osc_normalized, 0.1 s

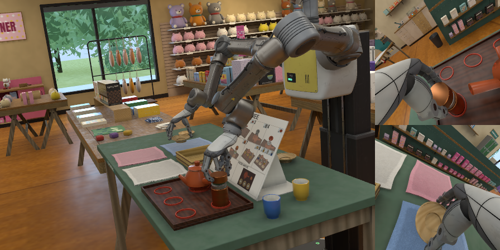R 481 -575 79, 2 0 -100, 91 -42 2, 96, tips 9 -7 134, 25 108 136, 6 103 135, -11 102 131. L 626 192 118, 0 0 -100, -98 -18 0, 51, tips 13 -15 134, 26 -82 135, 8 -82 135, -11 -47 60. Base. Camera 1157 1382 593, -34 -92 -21, -92 37 -11

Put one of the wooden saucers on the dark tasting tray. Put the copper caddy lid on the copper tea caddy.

[0.000, 0.000, 0.000, 0.000, 0.000, 0.000, -0.57, 0.000, 0.000, 0.000, 0.000, 0.000, 0.000, 0.000, 0.000, 0.000, 0.000, 0.000, 0.000, 0.000, 0.000, -0.006, 0.000, 0.000, 0.000, 0.30, 0.000, 0.000, 0.000, 0.000, 0.000, 0.000, 0.000, 0.000, 0.000, 0.000, 0.000, 0.000, 0.000, 0.000, 0.000]
